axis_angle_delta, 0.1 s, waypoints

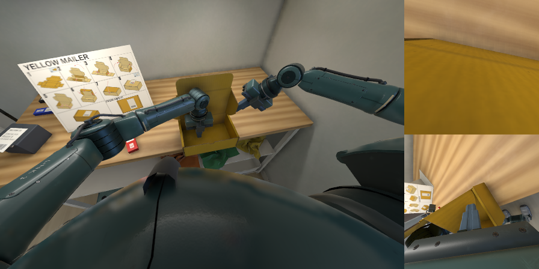R 475 -247 920, 33 49 -81, -34 -73 -59, 0. L 467 -83 795, 1 0 -100, -3 -100 0, 0. Base. Head -13 54. Camera 98 -15 1302, 58 -13 -80, -22 -98 0

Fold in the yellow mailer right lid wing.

right position: 1.6 3.9 1.1; rotation: -0.49 -0.73 0.47 11.0; gripper: 0.0
left position: 0.0 0.1 -1.8; rotation: -0.87 0.43 0.23 0.1; gripper: 0.0
base: 0.0 0.0 0.0
head: 0.1 -0.6
